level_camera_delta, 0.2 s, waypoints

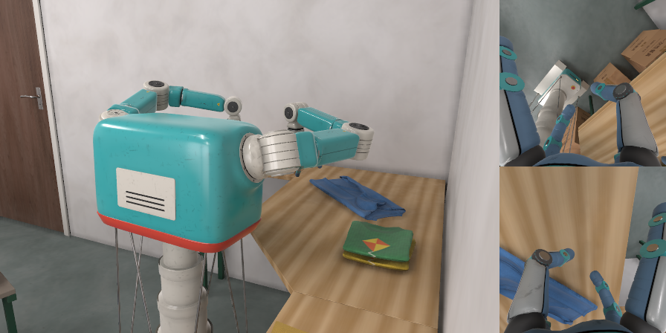R 163 428 1408, 1 100 -1, -26 1 97, 35, tips 0 -24 124, 97 0 108, 0 24 123, -96 0 108. L -61 426 1554, 0 100 0, 53 0 85, 35, tips 0 24 124, 96 0 108, 0 -24 123, -95 0 109. Base. Camera 564, 0 28 96, 100 0 0

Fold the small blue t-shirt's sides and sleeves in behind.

R501500499500500500499i500500500m500500500r501500500 L501500499500500500499t500500500i499500501m500500500r499500499 B503510379
